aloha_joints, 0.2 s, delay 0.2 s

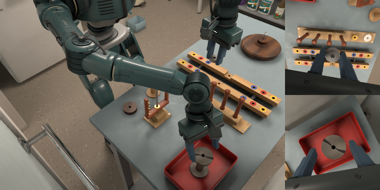R joints 91 17 -101 48 -97 70 -130, 686 -182 129, 32 -9 -94, -27 -96 -1, 70. L joints 118 6 -121 64 -52 81 128, 542 38 249, 0 0 -100, -99 16 0, 29. Torso joints 400. Base. Camera 820 -498 736, -51 42 -75, 69 73 -6
[2.064, 0.109, -2.106, 1.120, -0.915, 1.413, 2.234, 0.26, 1.596, 0.293, -1.764, 0.842, -1.687, 1.216, -2.266, 0.64, 0.400, 0.000, 0.000, 0.000]

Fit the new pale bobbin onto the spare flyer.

[2.064, 0.109, -2.106, 1.120, -0.915, 1.413, 2.234, 0.14, 1.738, 0.385, -1.723, 1.106, -1.620, 1.415, -2.063, 0.64, 0.400, 0.000, 0.000, 0.000]
